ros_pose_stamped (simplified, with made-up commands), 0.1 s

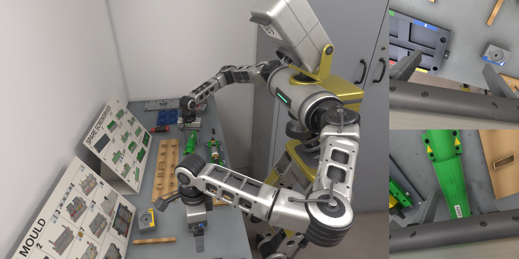R 408 -324 25, -1 0 -100, 95 -30 0, 60. L 465 297 153, 0 0 -100, 0 -100 0, 110. Base. Camera 496 766 758, -8 -85 -52, -99 14 -7
right_pose: {position: {x: 0.4085, y: -0.3238, z: 0.0250}, orientation: {x: -0.806, y: -0.592, z: 0.003, w: 0.001}}
right_gripper: {position: 0.0601}
left_pose: {position: {x: 0.4650, y: 0.2969, z: 0.1527}, orientation: {x: 1.000, y: 0.000, z: 0.000, w: 0.000}}
left_gripper: {position: 0.1100}
base: {forward: 0.0000, left: 0.0000, turn_left: 0.000}

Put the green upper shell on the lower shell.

right_pose: {position: {x: 0.4085, y: -0.3238, z: 0.0150}, orientation: {x: -0.806, y: -0.592, z: 0.002, w: 0.000}}
